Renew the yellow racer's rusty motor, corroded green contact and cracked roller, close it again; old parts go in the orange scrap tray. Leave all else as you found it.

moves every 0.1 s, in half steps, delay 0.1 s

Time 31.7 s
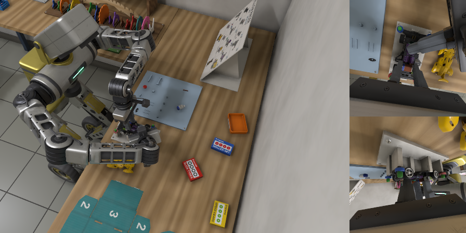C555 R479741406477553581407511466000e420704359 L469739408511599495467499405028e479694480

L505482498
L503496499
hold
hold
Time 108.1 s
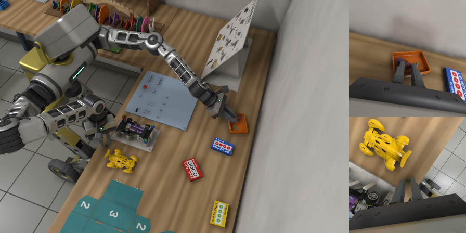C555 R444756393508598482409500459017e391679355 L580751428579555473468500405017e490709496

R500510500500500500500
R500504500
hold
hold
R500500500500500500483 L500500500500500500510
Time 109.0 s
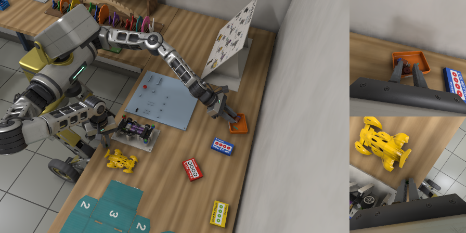C555 R444757393508598482409500459008e392680354 L580751428579554473468500405026e490709496

hold
R500498500 L500496500
R500484500500498500500 L498478499
R501464498500494500500 L492460503501500503500
R498446495500482500500 L464464516504500511500e498456532
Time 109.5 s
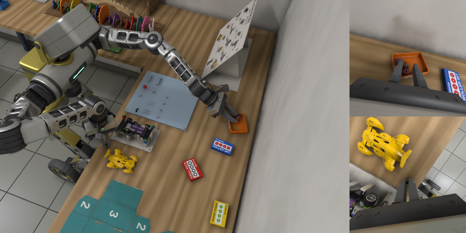C555 R444752392509598482411500455008e390679354 L579745428578556473468500405026e490707497

R499434488500470500500e456496495 L433480528507500519500e499444557
R496426471500458500500e445506485 L414492537508500521500e497448567
R494428453500450500500e440522478 L403500540509502527500e493456565
R492438437500450500500 L399502541510502529500e491464562
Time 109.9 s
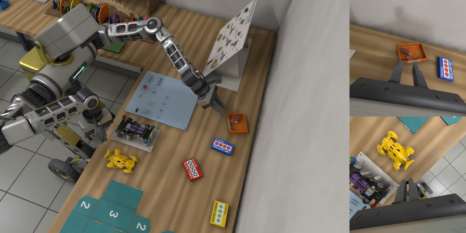C555 R443736385514598487430500429008e378681351 L559744437567570477467500406026e489696511

R490448427499452502500 L398502542509500528500e489468557
R489454424497452501500 L398502542509500527500e487472551
R490460427498454499500 L398504542511500528500e487478547
R493470441498464499500 L398504542510500529500e487482542
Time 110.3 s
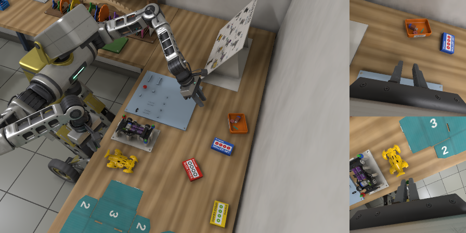C555 R441727370518598492455501411008e367690347 L540744445554582481467500406026e487689523

R496478458497476501500 L400502543510500529500e486482540
R497488479499488502500 L401502541509500528500e486486538
R499498493500496500500 L399502541509500528500e487490536
L398504542510500529500e488492534
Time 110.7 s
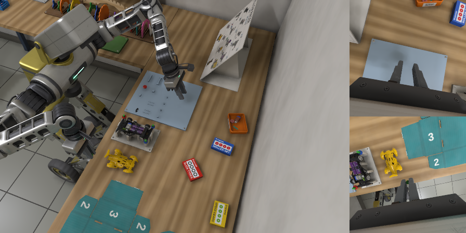C555 R440724364519598493466500406008e365692346 L515744456533594488467500406026e483686532

L398504542510500529500e488494530
L399502541510500529500e488496530
L398502542510500529500e489498528
L400502543509500527500e489498528
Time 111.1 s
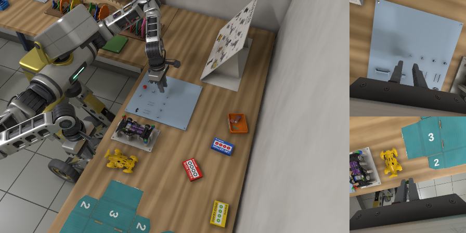C555 R440724364519598493466500406008e365692346 L493744465513599495466500406026e481685539

L404504539509500527500e491500524
R500500500 L426510529508500521500
L453518520505500513500
L478514509503500508500
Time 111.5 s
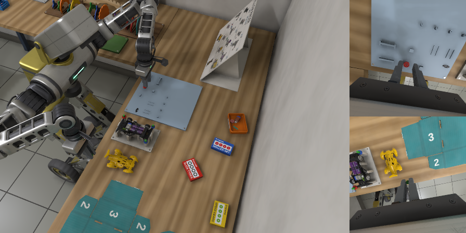C555 R440724364519598493466500406008e365692346 L480747471501600499466500406026e479686543

hold
hold
hold
hold
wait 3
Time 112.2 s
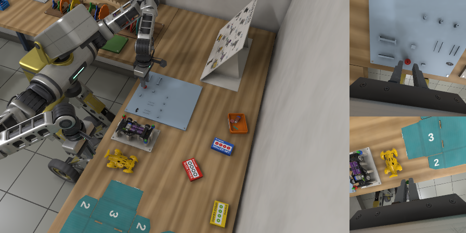C555 R440724364519598493466500406008e365692346 L479747471500600500466500406026e480686543

hold
L498514499
L498528499
L500528500
L499520502
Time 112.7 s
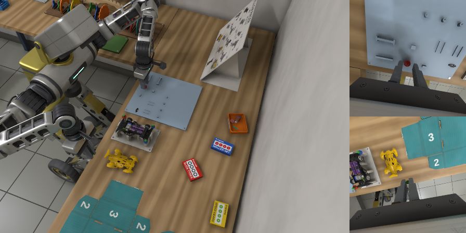C555 R440724364519598493466500406008e365692346 L479752471500600500466500406026e481688542

L499510502
hold
hold
L500500500498500499474
hold
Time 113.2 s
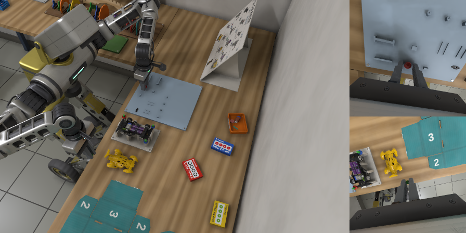C555 R440724364519598493466500406008e365692346 L479753471500600500466500406026e481688543

hold
hold
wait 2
L501496498
L499480497
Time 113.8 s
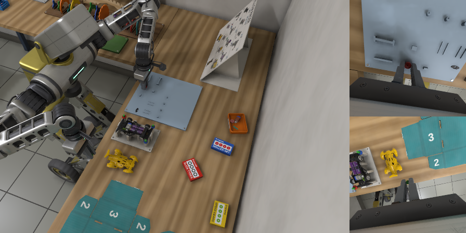C555 R440724364519598493466500406008e365692346 L479753471500600499466499406018e481688543

L498458495
L491440476
L483436452e493456450
L473456425e497454421
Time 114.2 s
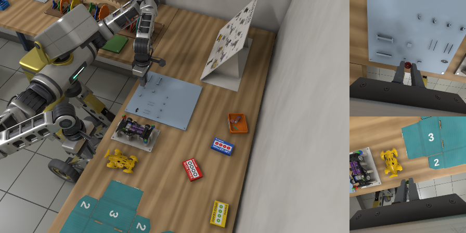C555 R440724364519598493466500406008e365692346 L477741465500600499466500406018e479682538

L466480404e502466402
L463494396500500500500e502476393
L463500396e496484392
L463502396e489490393
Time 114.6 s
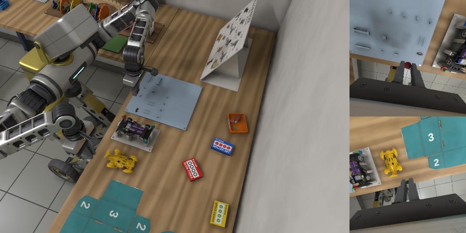C555 R440724364519598493466500406008e365692346 L469738443500600500466500406018e479676514

L463502396e484496395
L464500394e476502396
L464500394e469508397
L463502396e463514401
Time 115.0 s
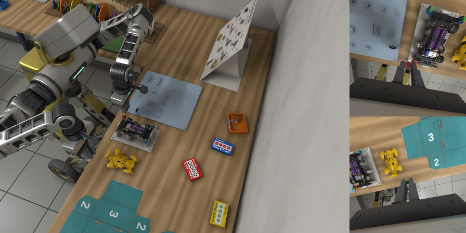C555 R440724364519598493466500406008e365692346 L460738420500600500466500406018e473676490

L464504403e460518408
L474512428e470520433
L487520456e484518459
L498514481
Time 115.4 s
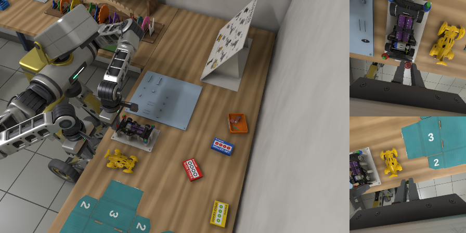C555 R440724364519598493466500406008e365692346 L454741404500600500466500406018e467680475

L501506494
hold
hold
hold
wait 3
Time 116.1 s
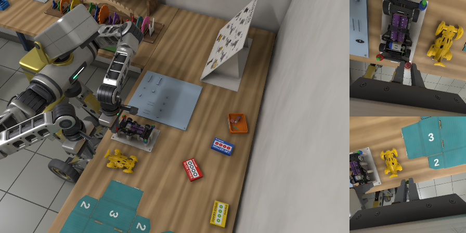C555 R440724364519598493466500406008e365692346 L454742403500600500466500406018e466681474

hold
L500504500
L500508500500498500500
L500508500
L502504501
hold
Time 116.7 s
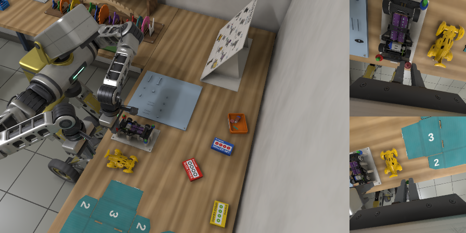C555 R440724364519598493466500406008e365692346 L454742403500600499467500406018e467681474

L501502503
L498502504
L497502501
L496502498502500501500
L499502497
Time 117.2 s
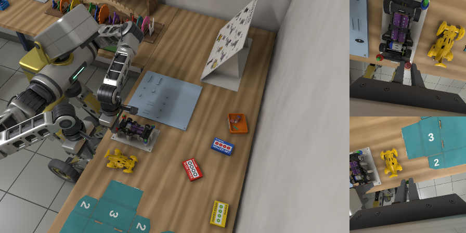C555 R440724364519598493466500406008e365692346 L454742404500600500467500406018e467681474

L502502496
hold
L502502501
hold
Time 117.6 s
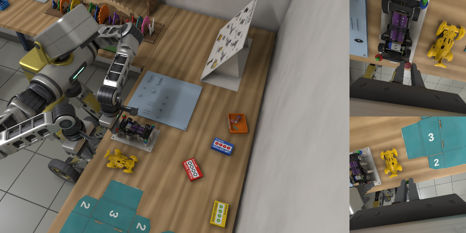C555 R440724364519598493466500406008e365692346 L454743403500600500467500406018e467682474

L499504502
L499508502
L500510500
L500510500
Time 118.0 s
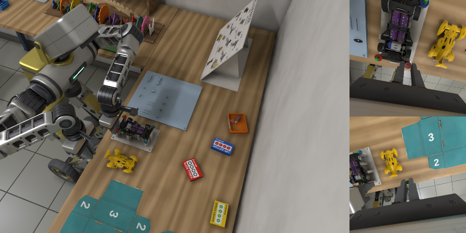C555 R440724364519598493466500406008e365692346 L454744403500600500467500406018e467682474

L500506500
hold
hold
L500500500500500500510
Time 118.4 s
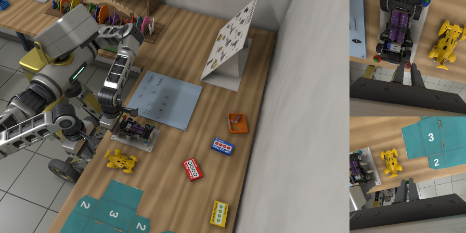C555 R440724364519598493466500406008e365692346 L454745403500600500467500406018e467682474

hold
hold
hold
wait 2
L500490500
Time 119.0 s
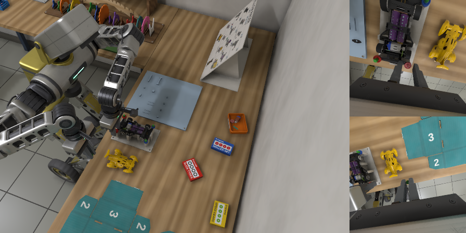C555 R440724364519598493466500406008e365692346 L454745403500600500467500406028e467682474

L501474503498500499500
R505504513 L509466518496500489500
R511512536 L521470539491500472500e492446549
R520522560 L534480563485500457500e486430571
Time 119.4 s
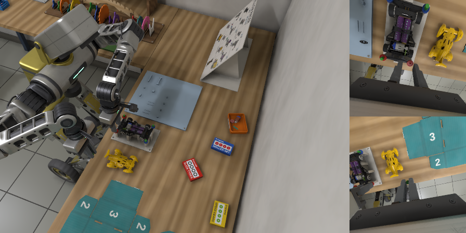C555 R442726370519598493466500406008e367691346 L457739409515599495467500406028e466676479

R527530579 L544492581483500448500e479428585
R532534591 L547500587481500442500
R531534592 L547502589479500441500
R531534592e566460529 L545512583482498440500
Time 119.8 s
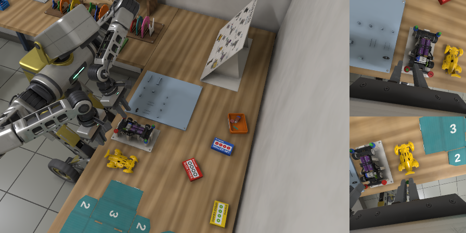C555 R449733389518598493466499406008e379683350 L468738428555581480467499405028e460661498

R530534590e570460535 L540530574484498441500
R525534574e562472532 L528542553485500453500e475494468
R516536545e542488520 L512542526489500472500e506518454
R509528522 L503532508495500487500e508518460
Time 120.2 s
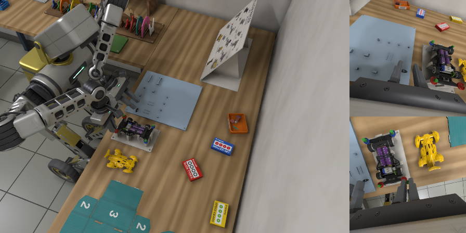C555 R454741403518598493466500406008e392677357 L473747438576559473467500405028e454659494

L499514502
R500502500500498500500
hold
R500500500
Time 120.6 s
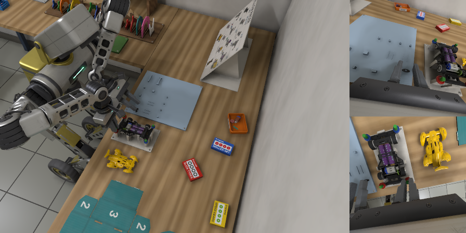C555 R454742403519598493467500406008e393677357 L473748438577558474467500405028e454660491

hold
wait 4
R500504500 L503516499500500500505
R501508498 L503530499
L501528498
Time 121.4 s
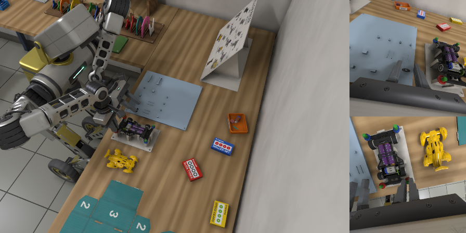C555 R454743403518598493467500406008e393677357 L473751438577558474467500405033e455661488

R501502498 L500518500
R502500501 L500510500
R501500503
R498500504
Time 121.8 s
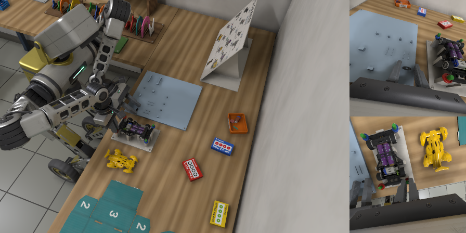C555 R454743403518598493467500406008e393677357 L473753437577558473467500405033e456663486

R497500501
R499500497
R500500496
R502500496500502500500
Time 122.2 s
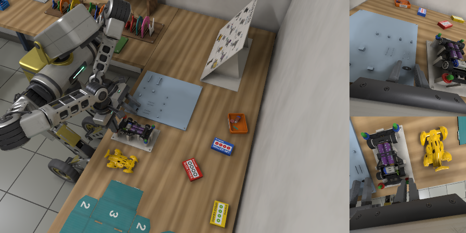C555 R454743403519598493467500406008e393677357 L473753437577558473467500405033e456663486

hold
R502502501
hold
R499504502
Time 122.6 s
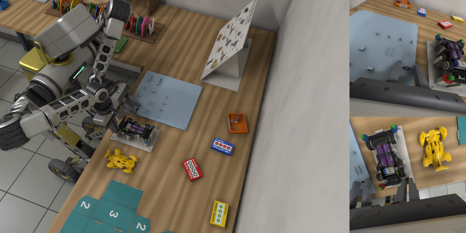C555 R454743403519598493466500406008e393677357 L473753437577558473467500405033e456663486

R499506502
R500506500
hold
hold
R500510500 L500504500500500500468
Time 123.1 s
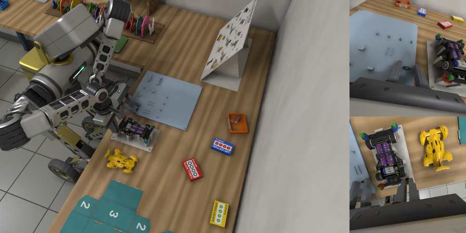C555 R454744403519598493466500406008e393678357 L473753437577558473467500405033e456663486

R500516500
R500524500 L500504500
R500530500 L502504501501500503500
Le525514508
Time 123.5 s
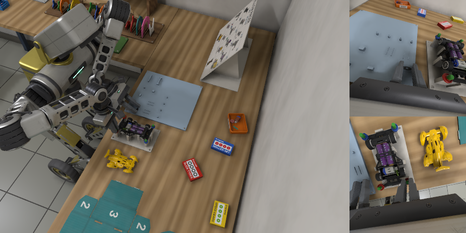C555 R454744403520598492466500406008e393678356 L473753438577557473467500405023e456663486

Le551532513
Le561542516
R500528500 L501504498e560548513
Le558550512
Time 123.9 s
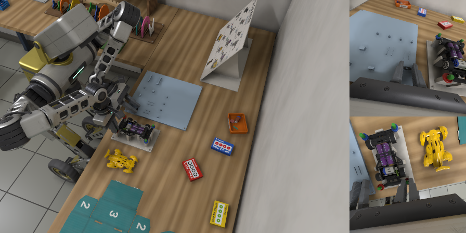C555 R454744403520598492466500406008e393678356 L473753438577557474468500405023e467671488

L503502499e553552514
L503488499e533528520
L503466499
L501438498
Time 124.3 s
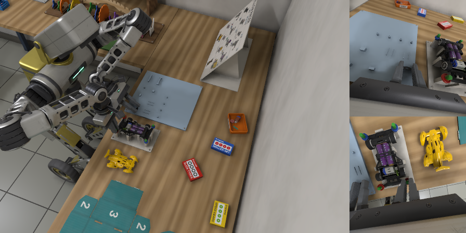C555 R454744403520598492466500406008e393678356 L473748438577558474467500405023e474676492

L497418496
R500518500 L493406497
R500508500 L488402497e475460548
R500504500 L468432494500502500500e473470514
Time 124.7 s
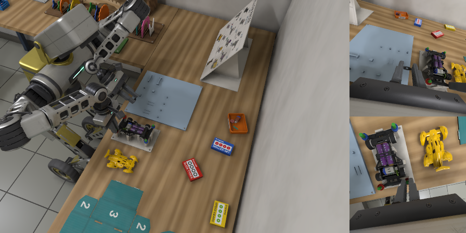C555 R454744403519598493466500406008e393678356 L471730437577558474467500405023e470668503

L444474491e484494468
L451516490e496510447
L476540495e500516453
L492534498
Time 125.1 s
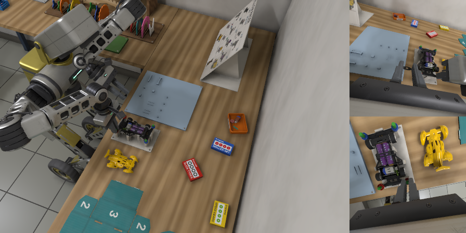C555 R454744403519598493466500406008e394678356 L462730436577558473467500406023e468668495

hold
L500504500
hold
hold
hold
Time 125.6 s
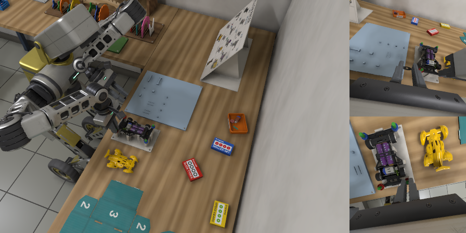C555 R454744403519598493466500406008e394678356 L462732436577558473467500406023e468669494

R500500500
hold
hold
hold
R500500500500500500510
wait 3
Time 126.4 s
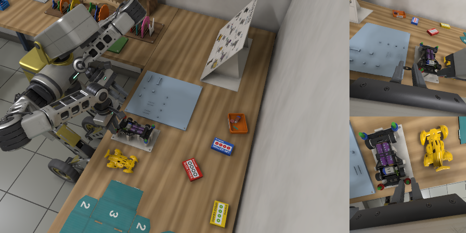C555 R454744403519598493466500406018e394678356 L462732436577558473467500406023e468669494

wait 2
R501498498
R502482496
R503470488501500503500
R512474461503498508500
R523484433504498511500
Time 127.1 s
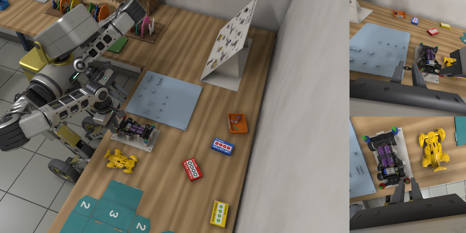C555 R455740401517598494466500406018e392679355 L462732436577558473467500406023e468669494

R528494418505500513500
R530502413504500515500e503520488
R529514412504500515500e511520492
R525524423504498515500e517522492
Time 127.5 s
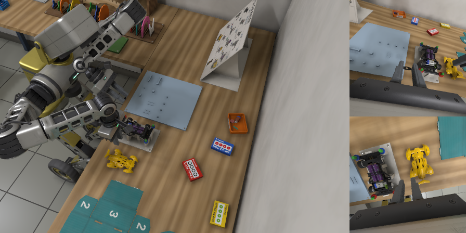C555 R461739380505600498467500406018e392684352 L462732436577558473467500406023e468669494

R516536452504498511500e518520495
R507538481500500504500
R503522495
hold
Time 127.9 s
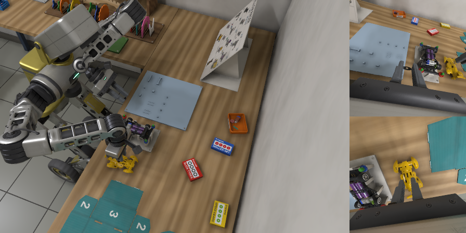C555 R463746374500600500467500405018e395687351 L462732436577558473467500406023e468669494

hold
R500500500500500500500
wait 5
R499500502500500500540
R500500500500500500540
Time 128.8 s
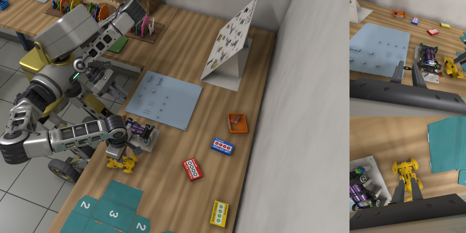C555 R463746374500600500467500406033e395687351 L462732436577558473467500406023e468669494

R500500500500500500535
hold
R500502500
R502512501
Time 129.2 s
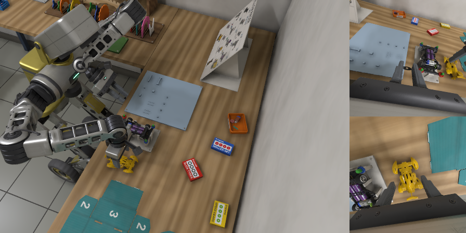C555 R464746374500600500467500406068e395688351 L462732436577558473467500406023e468669494

R502522501
R501524503
R499520502
R500516500501502498500
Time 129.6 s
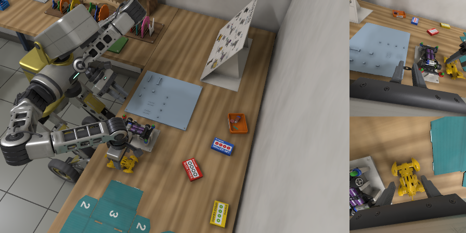C555 R464751374500600500467500406068e396689351 L462732436577558473467500406023e468669494

R501516498
R500518500500500500500
R500518500
R500518500
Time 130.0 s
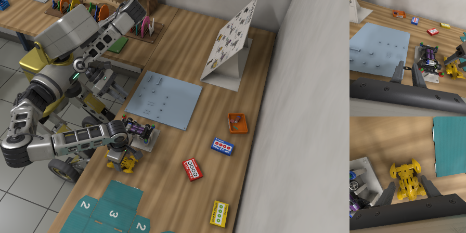C555 R464755374500600500467500406068e396691350 L462732436577558473467500406023e468669494

R500516500
R500510500
hold
hold
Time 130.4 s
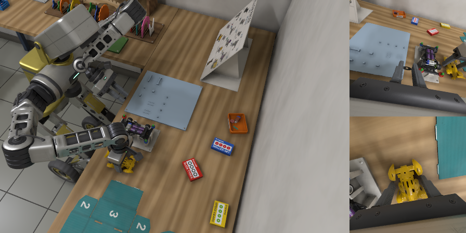C555 R464757374500600500467500406068e396692350 L462732436577558473467500406023e468669494

R500500500500500500481
hold
hold
hold
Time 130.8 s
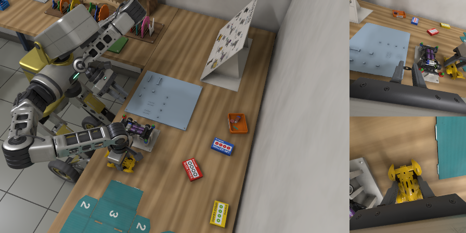C555 R464757374500600500467500406049e396692350 L462732436577558473467500406023e468669494

hold
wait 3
R500482500
R501462503
R500460504e498480508
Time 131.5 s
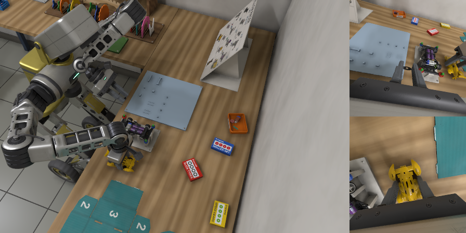C555 R464753374500600500467500406049e396690350 L462732436577558473467500406023e468669494

R501478503
hold
hold
R500476504
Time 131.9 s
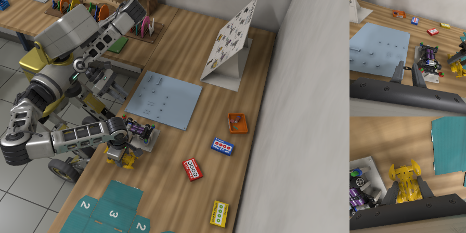C555 R464750375500600500467500406049e396689351 L462732436577558473467500406023e468669494

R505452513
R515444538
R524452562
R528468580e546468542
